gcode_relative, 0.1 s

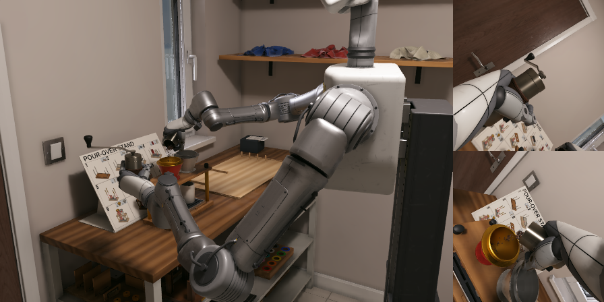R 710 -340 1118, 14 -29 -95, 98 16 10, 0, tips 20 49 119, 22 47 95, 6 35 87, -10 32 84. L 688 -15 1166, 33 -92 21, -91 -37 -17, 0, tips 18 -41 121, 22 -46 100, 6 -33 91, -9 -28 80. Base. Camera 35 1105 1564, 30 -91 -27, -95 -31 -1

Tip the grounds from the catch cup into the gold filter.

T1 G91 G1 X0.0 Y0.1 Z1.1 A-4.0 B0.4 C0.0 S0.0
T2 G91 G1 X0.0 Y0.3 Z0.0
T2 M100 (thumb) -0.5 0.8 0.9
